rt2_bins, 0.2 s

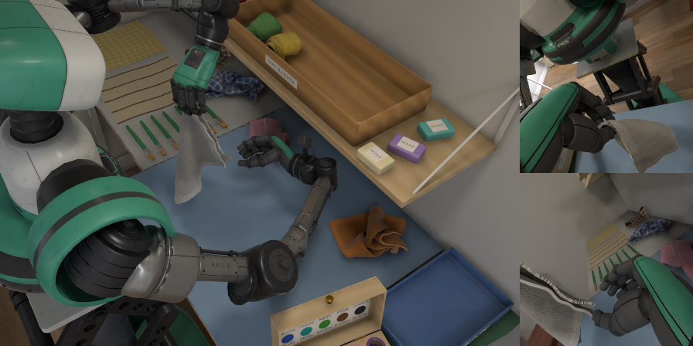R 427 67 202, -79 53 -30, 55 83 -1, 30, tips 15 25 124, 21 69 125, 4 69 125, -13 70 122, -27 72 109. L 324 111 383, 1 0 -100, 93 38 1, 0, tips 17 -43 123, 21 -57 125, 4 -55 124, -12 -52 122, -27 -54 109. Base. Camera -26 -653 1092, 38 55 -75, 83 -56 1

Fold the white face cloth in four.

0 122 127 125 129 128 140 177 128 128 128 128 128 128 128 128 128 128 128 128 128 128 128 119 127 124 128 128 128 255 128 128 128 128 128 128 128 128 128 128 128 128 128 128 128 128 128 128
